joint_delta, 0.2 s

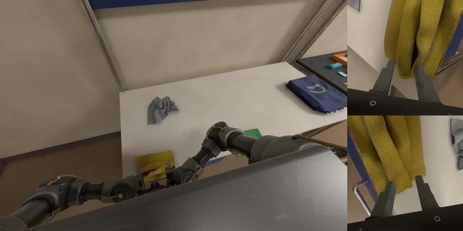R joints 41 7 -122 112 -18 -109 50, 282 -36 884, 70 -2 -72, 72 -2 70, 36. L joints 31 21 -103 119 -62 -110 73, 285 117 884, 70 -2 -72, -72 1 -70, 36. Torso joints 918. Base. Head -14 54. Camera 121 -18 1604, 56 -14 -81, -25 -97 0

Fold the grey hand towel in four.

R496512526535505478466500 L484517535540526487436500 B500500500 E500500
